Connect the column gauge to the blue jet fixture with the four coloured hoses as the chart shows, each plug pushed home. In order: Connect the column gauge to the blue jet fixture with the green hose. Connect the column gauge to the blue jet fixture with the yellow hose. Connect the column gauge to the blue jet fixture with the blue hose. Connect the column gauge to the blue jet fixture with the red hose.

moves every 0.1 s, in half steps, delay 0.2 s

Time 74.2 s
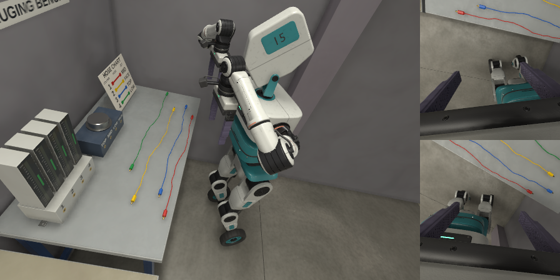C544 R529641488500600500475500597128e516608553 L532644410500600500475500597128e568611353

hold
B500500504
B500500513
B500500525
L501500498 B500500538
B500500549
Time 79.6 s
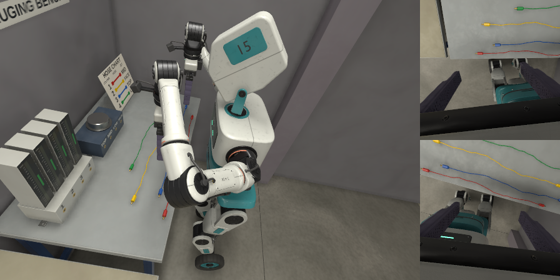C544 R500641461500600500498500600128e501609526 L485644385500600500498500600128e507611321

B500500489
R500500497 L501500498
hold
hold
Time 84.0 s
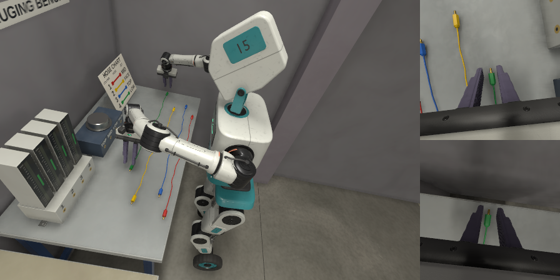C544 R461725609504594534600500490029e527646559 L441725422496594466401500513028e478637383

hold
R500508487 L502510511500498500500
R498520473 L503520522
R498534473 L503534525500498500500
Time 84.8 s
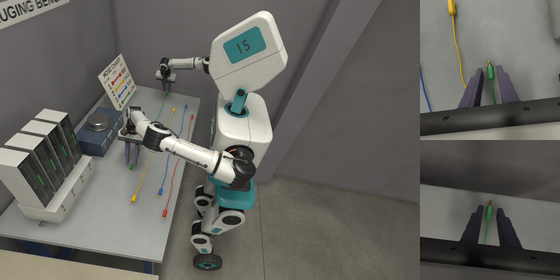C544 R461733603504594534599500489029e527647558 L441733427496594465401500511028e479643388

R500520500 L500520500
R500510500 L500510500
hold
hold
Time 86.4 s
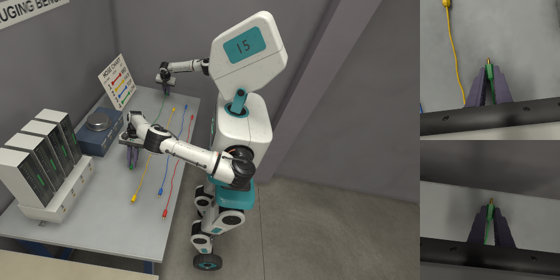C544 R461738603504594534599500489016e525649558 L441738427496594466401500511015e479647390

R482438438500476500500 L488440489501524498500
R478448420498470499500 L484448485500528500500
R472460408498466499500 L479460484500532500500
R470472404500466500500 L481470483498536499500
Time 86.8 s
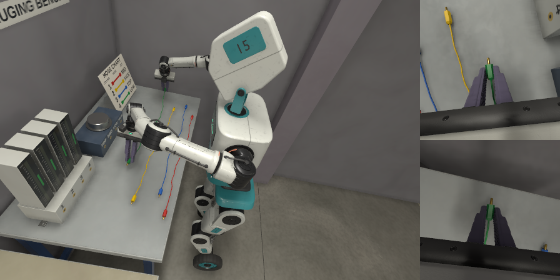C544 R458725594499594535600500501016e531644560 L439725425492594467403500523015e479638385

R470480404500466500500 L481480483498536499500
R471484403498464499500 L479484484500534500500e502476471
R471488403498464499500 L481488485500534500500
R471492403498464499500 L482492484500534500500
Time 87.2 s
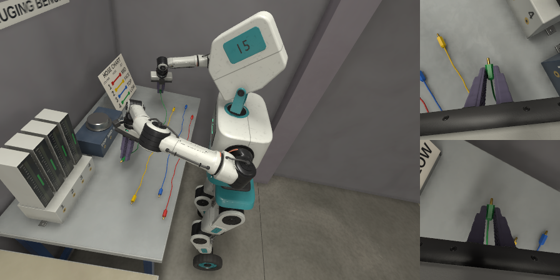C544 R451717571490594533595500530016e531642560 L434717421483594470414500550015e479630377

R471496403497464500500 L482496484500536500500
R471498403497464500500e471486485 L481496485500536500500
R471500403500464500500e466484482 L481498485500534500500
R470500401500464500500e463488479 L481500483500534500500
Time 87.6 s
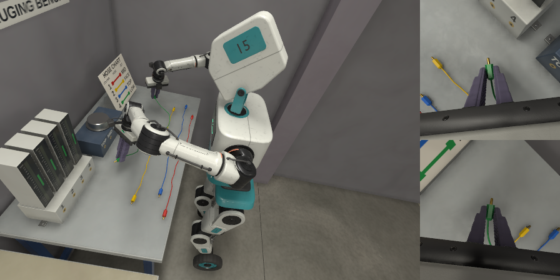C544 R445716550481594529583500555016e525639557 L430716418475594476431500572015e479628369

R472502401498464499500e461492478 L481502483500536500500
R472502401497464500500e461490475 L481502485500536500500
R471502403499464502500 L483504487500534500500
R471504403500464500500 L483504487500534500500
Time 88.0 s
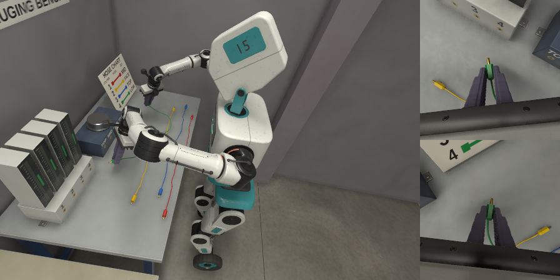C544 R438716528474594522565499576016e516637552 L426716414470594483452500588015e479627361

R472504401500464500500 L481504485501534498500
R470506401499464502500 L481506485500536500500
R470508401497464500500 L481506485500536500500
R470510401498464499500 L480510487500534500500
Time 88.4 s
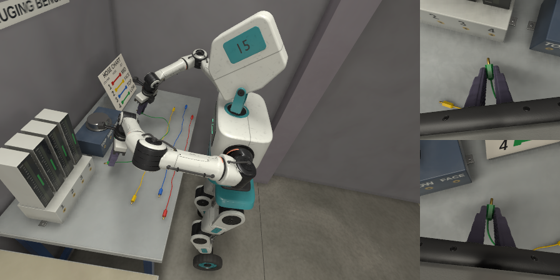C544 R433716509470594516545499589016e508636546 L422716412467594491474500597015e479628356

R469516406500466500500e456502452 L478516486500532500500
R467522417499468502500e459506451 L477524487500530500500
R470536450499480502500 L475536493502520501500
R472546481499492502500 L474546501
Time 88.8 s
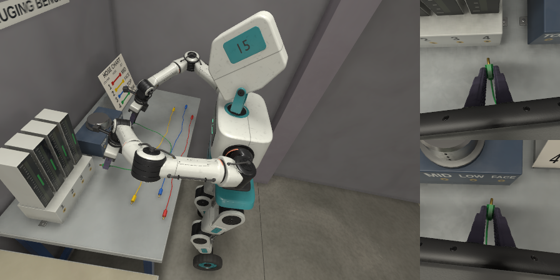C544 R426719487467594507519499598016e498637535 L418719409466594500500500600015e480632349

R472538497 L473538502499502502500
R476520502 L475522503
R486508502 L486508502500500500500
hold
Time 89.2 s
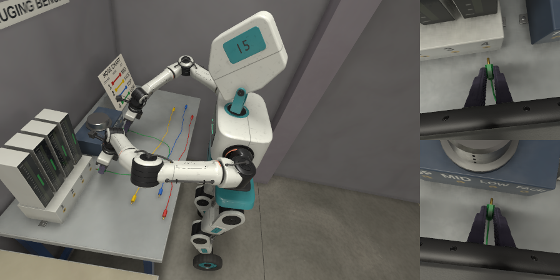C544 R419727480466594503510500600016e493641529 L412727408466594503510500600015e478638350

hold
hold
R493498500 L494500498
R487498500 L487500497
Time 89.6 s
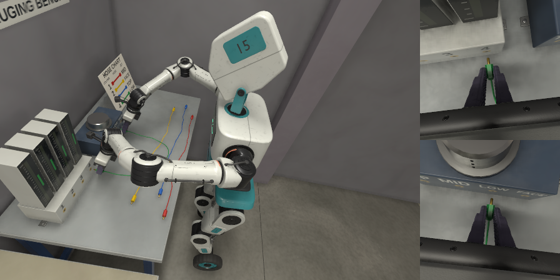C544 R418728480466594503510500600016e492642528 L410728408466594503510500600015e478639351

R486500502 L486500502
R486500502 L488500503
R487498500 L489498502
R490500500 L490498500
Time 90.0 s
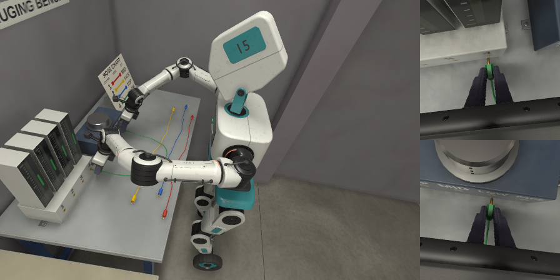C544 R415728481466594503510500600016e491643527 L408728408466594503510500600015e477641352

R492500501 L490500500
R492500501 L489500502
R492498501
hold
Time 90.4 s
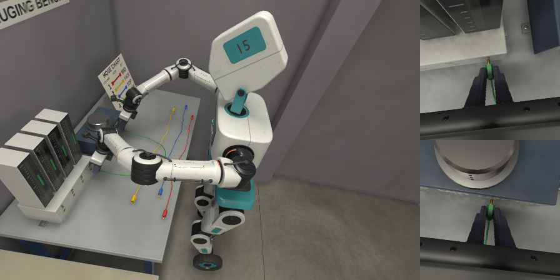C544 R413728481466594503510500600016e490643525 L406728408467594503510500600015e477641354

hold
R489498502 L487500500
R480498503 L480500500
R478498503 L479500501
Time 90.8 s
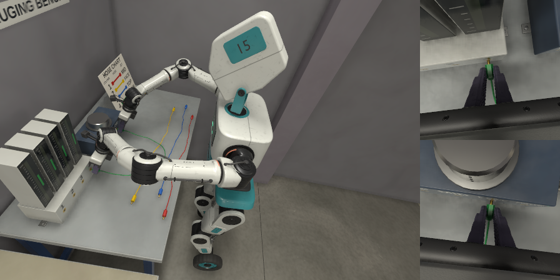C544 R413728481467594503510500600016e490644525 L406728409467594503510500600015e477642354

R475500503 L474500501
R472500504 L473500502
R475500503 L474500501
hold
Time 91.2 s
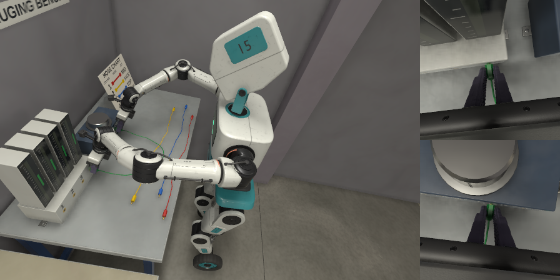C544 R410728481468595503510500600016e489644523 L404728409468595503510500600015e477643356

hold
R486500502 L484500501
R494500501 L493500500
R500498500 L498500499
